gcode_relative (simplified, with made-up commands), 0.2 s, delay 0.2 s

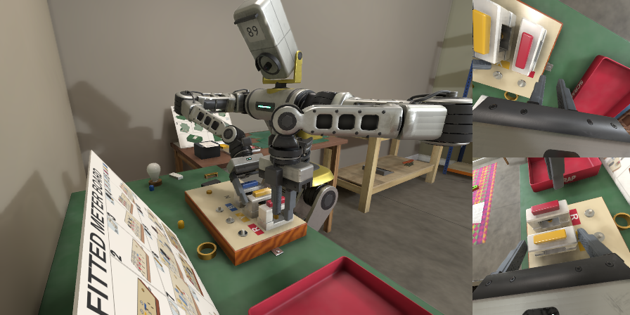R 277 219 890, -1 73 -68, 100 1 -1, 100. L 309 350 911, 0 1 -100, -18 98 0, 23. Base. Camera 621 705 1183, -46 -84 -29, -87 49 -2

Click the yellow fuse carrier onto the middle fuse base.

T1 G91 G1 X0.0 Y0.0 Z0.0 A0.0 B0.0 C0.0 S104.6
